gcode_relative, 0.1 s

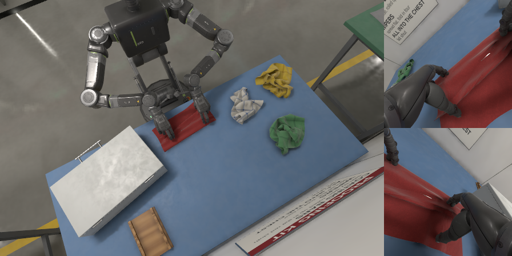R 552 -123 871, 13 -1 -99, 99 1 13, 87, tips 15 -4 124, 24 97 125, 6 98 125, -10 40 66, -21 40 59. L 552 88 868, 9 0 -100, -100 -1 -9, 96, tips 15 9 124, 24 -101 125, 6 -104 125, -10 -40 66, -21 -39 60. Base. Camera 1054 -152 2019, -36 12 -92, 46 88 -6

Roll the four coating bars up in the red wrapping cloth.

T1 G91 G1 X0.0 Y0.0 Z0.0 A0.0 B0.0 C0.0 S92.8
T1 M100 (thumb) 0.0 1.6 0.7
T2 G91 G1 X0.0 Y0.0 Z0.0 A0.0 B0.0 C0.0 S95.6
